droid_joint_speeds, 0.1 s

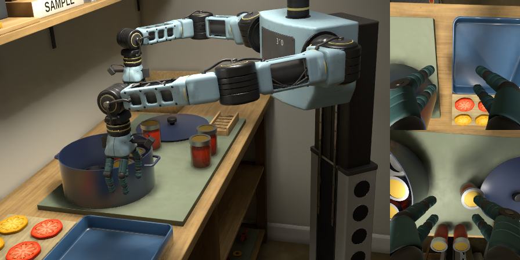R joints 74 77 -73 103 -93 92 -32, 449 -393 209, 0 0 -100, -54 -84 0, 60, tips 18 -38 131, 19 38 131, -19 39 131, -19 -38 131. L joints 90 9 -103 50 98 -80 -85, 597 80 165, 0 0 -100, 58 81 0, 67, tips 19 42 131, 19 -42 131, -19 -42 131, -19 42 131. Torso joints 800. Base. Camera 792 1303 777, -28 -89 -37, -94 33 -6

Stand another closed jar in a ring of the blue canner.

[0.00, -0.01, 0.00, -0.01, 0.00, 0.00, 0.00, 0.46, 0.000, 0.000, 0.000, 0.000, 0.000, 0.000, 0.000, 0.000, 0.000, 0.000, 0.000, 0.000, 0.00, -0.01, 0.00, -0.02, 0.00, 0.00, -0.01, 0.40, 0.000, 0.000, 0.000, 0.000, 0.000, 0.000, 0.000, 0.000, 0.000, 0.000, 0.000, 0.000, 0.000, 0.004, 0.018, -0.25]
